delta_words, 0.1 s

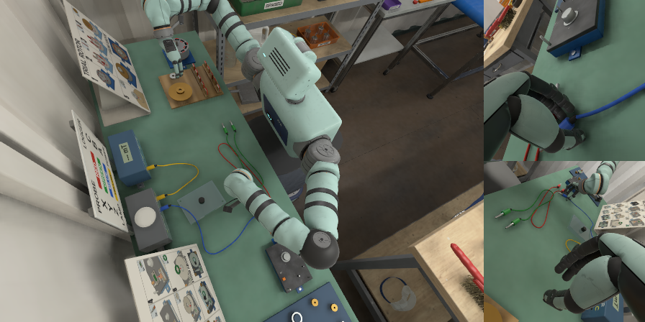R -173 656 679, -1 100 0, 43 0 -90, 23, tips 13 22 104, 18 57 105, 3 57 105. L 144 847 198, 0 100 0, -91 0 41, 23, tips 13 -21 104, 18 -56 106, 4 -57 105. Base. Camera 859, 9 90 43, 99 -10 0

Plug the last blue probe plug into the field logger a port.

R right 0 tipaway 0 open 1t501500500i500500500m500500500 L right 4 down 1 away 8 tipaway 0 open 1t500500500i500500500m500500500 B500500500
